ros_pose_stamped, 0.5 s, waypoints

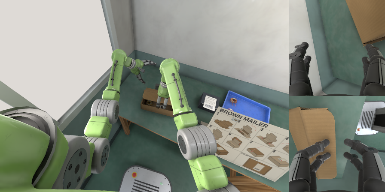R 515 21 978, -5 0 -100, -100 2 5, 32, tips 18 -24 147, 18 24 147, -18 25 147, -18 -24 146. L 717 164 1002, 47 -53 -71, -65 34 -68, 126, tips 18 74 147, 18 -74 147, -18 -74 147, -18 74 147. Base. Camera 106 21 1577, 57 16 -81, 26 -96 0
right_pose: {position: {x: 0.5145, y: 0.0212, z: 0.9782}, orientation: {x: 0.701, y: -0.712, z: -0.019, w: 0.018}}
right_gripper: {position: 0.0324}
right_thumb: {thumb_x: 0.0183, thumb_y: -0.0240, thumb_z: 0.1467}
right_index: {index_x: 0.0184, index_y: 0.0244, index_z: 0.1468}
right_middle: {middle_x: -0.0184, middle_y: 0.0245, middle_z: 0.1469}
right_ring: {ring_x: -0.0184, ring_y: -0.0241, ring_z: 0.1465}
left_pose: {position: {x: 0.7165, y: 0.1636, z: 1.0020}, orientation: {x: -0.438, y: 0.813, z: -0.373, w: 0.089}}
left_gripper: {position: 0.1261}
left_thumb: {thumb_x: 0.0180, thumb_y: 0.0740, thumb_z: 0.1469}
left_index: {index_x: 0.0184, index_y: -0.0738, index_z: 0.1468}
left_middle: {middle_x: -0.0184, middle_y: -0.0740, middle_z: 0.1468}
left_ring: {ring_x: -0.0184, ring_y: 0.0740, ring_z: 0.1471}
base: {forward: 0.0000, left: 0.0000, turn_left: 0.000}

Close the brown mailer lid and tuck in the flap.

right_pose: {position: {x: 0.5143, y: 0.0208, z: 0.9779}, orientation: {x: 0.701, y: -0.712, z: -0.020, w: 0.019}}
right_gripper: {position: 0.0322}
right_thumb: {thumb_x: 0.0183, thumb_y: -0.0242, thumb_z: 0.1468}
right_index: {index_x: 0.0184, index_y: 0.0240, index_z: 0.1467}
right_middle: {middle_x: -0.0184, middle_y: 0.0246, middle_z: 0.1469}
right_ring: {ring_x: -0.0184, ring_y: -0.0250, ring_z: 0.1465}
left_pose: {position: {x: 0.7343, y: 0.0624, z: 0.9743}, orientation: {x: -0.504, y: 0.747, z: -0.433, w: 0.027}}
left_thumb: {thumb_x: 0.0181, thumb_y: 0.0740, thumb_z: 0.1469}
left_index: {index_x: 0.0184, index_y: -0.0737, index_z: 0.1469}
left_middle: {middle_x: -0.0184, middle_y: -0.0739, middle_z: 0.1468}
left_ring: {ring_x: -0.0184, ring_y: 0.0740, ring_z: 0.1473}
base: {forward: -0.0001, left: 0.0000, turn_left: 0.000}
